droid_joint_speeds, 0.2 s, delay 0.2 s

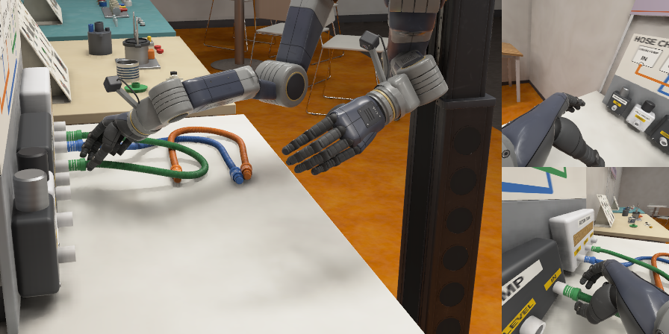R joints -34 38 3 52 -57 -83 134, 624 -72 75, 63 -3 -78, 6 -99 9, 32, tips 15 24 124, 24 71 125, 7 70 125, -10 40 63, -21 39 57. L joints 67 -43 7 139 66 -61 -7, 311 315 205, 76 -33 -55, -47 -87 -13, 96, tips 15 12 123, 21 -106 124, 4 -106 125, -13 -107 122, -28 -104 102. Torso joints 673. Base. Camera 675 1472 609, -23 -91 -34, -97 24 0

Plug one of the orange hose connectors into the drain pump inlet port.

[-0.10, -0.25, -0.01, 0.65, 0.04, -0.26, -0.29, 0.51, 0.000, 0.000, 0.000, 0.000, 0.000, 0.000, 0.000, 0.000, 0.000, 0.000, 0.000, 0.000, 0.000, 0.000, 0.000, 0.00, -0.01, 0.01, 0.00, 0.02, 0.00, -0.01, 0.00, 0.000, 0.000, 0.000, 0.000, 0.000, 0.000, 0.000, 0.000, 0.000, 0.000, 0.000, 0.000, 0.000, 0.000, 0.000, 0.000, 0.000, 0.000, 0.00]
